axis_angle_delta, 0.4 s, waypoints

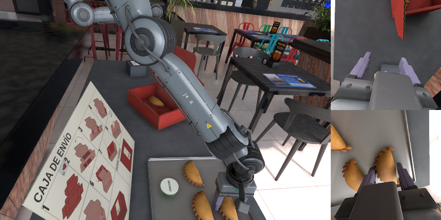R 309 -677 19, 5 -4 -100, 84 -55 7, 55. L 488 126 217, 1 -8 -100, -97 24 -3, 74. Base. Camera -92 -827 566, 51 67 -55, 84 -53 12

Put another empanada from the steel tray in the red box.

right position: 0.1 0.0 0.0; rotation: -0.81 -0.58 0.11 0.3; gripper: 5.1
left position: 0.0 0.0 0.0
base: 0.0 0.0 0.0
